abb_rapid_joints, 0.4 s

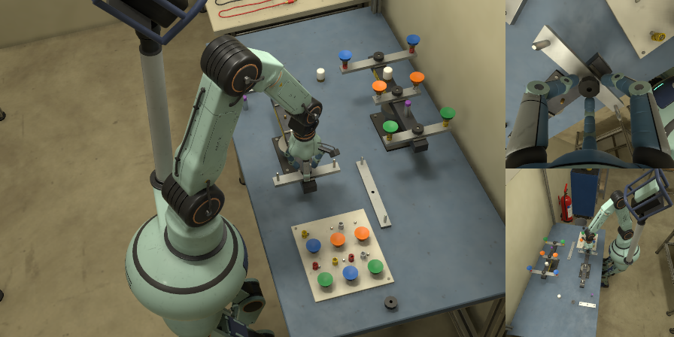R joints -25 12 132 -6 29 -168, 302 148 122, 0 0 -100, -95 -30 0, 39, tips 0 -27 147, 24 14 146, -24 14 146. Torso joints 287. Base. Camera 23 -990 1597, 7 62 -78, 97 -23 -9
MoveAbsJ [-25.0,12.2,132.3,-5.6,29.3,-167.8], vmax, fine, tool0;
g_MoveTo 39.5;
Set_thumb [0.0,-27.3,146.6];
Set_index [24.2,14.0,146.2];
Set_middle [-24.2,13.9,146.2];
Set_torso [287.5];
Set_base [0.0,0.0,0.0];

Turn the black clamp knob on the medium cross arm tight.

MoveAbsJ [-25.0,12.2,132.3,-5.6,29.3,-167.7], vmax, fine, tool0;
g_MoveTo 27.2;
Set_thumb [0.0,-24.8,146.9];
Set_index [16.3,9.9,147.2];
Set_middle [-17.3,9.8,147.2];
Set_base [-0.1,0.1,0.0];
